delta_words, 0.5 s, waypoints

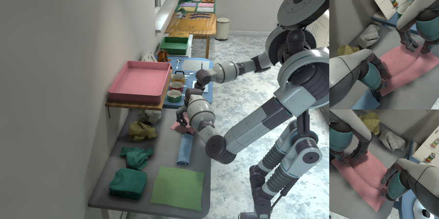R 195 1095 1626, 29 95 -11, -94 30 16, 16, tips 21 40 153, 30 76 155, 6 76 155. L 140 1097 1475, 29 95 -10, 82 -30 -48, 16, tips 21 -40 153, 29 -76 154, 6 -76 154. Base. Camera 1892, -1 56 83, 100 1 0

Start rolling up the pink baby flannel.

R right 11 down 1 near 4 tipaway 2 cw 2 tipleft 4 open 10t500494500i500506500m500506500 L right 5 down 1 near 3 tipaway 2 cw 3 tipleft 4 open 10t500506500i501494500m500494500
